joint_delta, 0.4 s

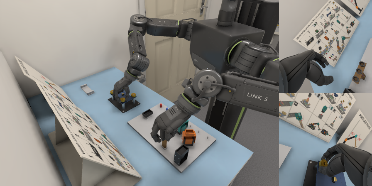R joints 100 20 -110 103 57 -71 96, 540 -14 53, -1 0 -100, 100 -6 -1, 17, tips 13 24 105, 20 53 105, 6 53 105, -9 36 47, -18 35 43. L joints 105 84 -96 123 72 -68 43, 473 339 150, 0 0 -100, -100 0 0, 32, tips 13 -17 105, 20 -62 105, 5 -62 105, -9 -34 56, -18 -33 50. Torso joints 568. Base. Camera 634 656 557, -21 -79 -57, -96 29 -4

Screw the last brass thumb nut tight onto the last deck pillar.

R486516506434517643287504t500498500i500503500m500502500r500499500l500500500 L500499500500500499501501t500500500i500500500m500500500r500500500l500500500 B500500500
